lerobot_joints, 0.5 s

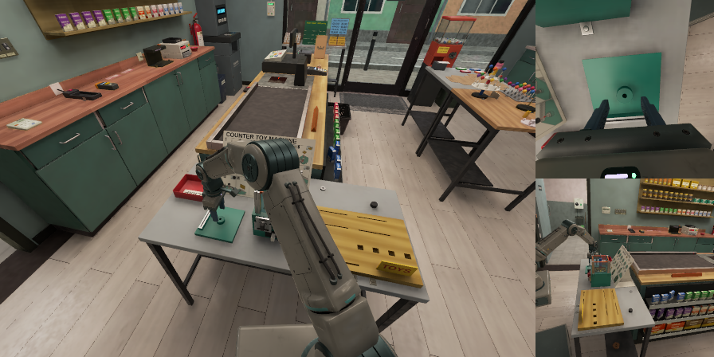R joints -22 53 17 78 -17 51 -31, 577 333 50, 0 0 -100, -97 26 0, 56. Torso joints 518. Base. Head -1 41. Camera 7 148 734, 75 -2 -66, -3 -100 0
{"j1.pos": -22.5, "j2.pos": 53.1, "j3.pos": 16.9, "j4.pos": 78.2, "j5.pos": -17.2, "j6.pos": 51.1, "j7.pos": -31.1, "grip.pos": 51, "t1.pos": 518.2, "forward.pos": 0.0, "left.pos": 0.0, "turn_left.pos": 0.0, "pan.pos": -1.5, "tilt.pos": 41.5}

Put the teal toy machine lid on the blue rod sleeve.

{"j1.pos": -23.1, "j2.pos": 57.1, "j3.pos": 16.0, "j4.pos": 78.0, "j5.pos": -18.1, "j6.pos": 47.4, "j7.pos": -30.5, "grip.pos": 51, "t1.pos": 518.2, "forward.pos": 0.0, "left.pos": 0.0, "turn_left.pos": 0.0, "pan.pos": -1.6, "tilt.pos": 41.5}
